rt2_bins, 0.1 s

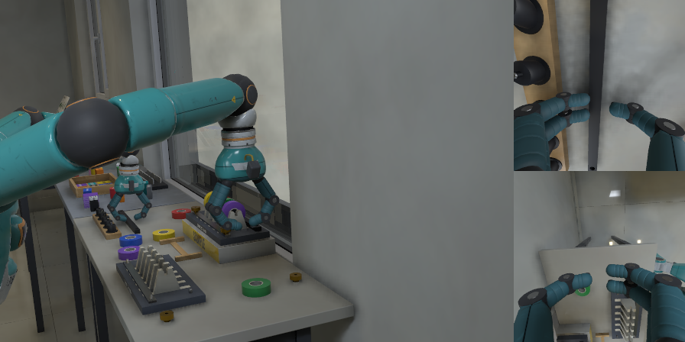R 538 -333 190, 0 -1 -100, -100 0 0, 17, tips 0 -18 130, 12 16 130, -12 16 130. L 484 554 7, -7 1 -100, 100 1 -7, 24, tips 0 21 129, 12 -20 130, -12 -20 130. Base. Camera 181 -1313 487, 36 91 -18, 92 -38 -6

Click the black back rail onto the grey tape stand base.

0 128 128 128 128 128 128 220 128 128 128 128 128 128 128 128 128 129 129 127 127 125 128 207 128 128 128 128 128 128 128 128 128 128 128 128
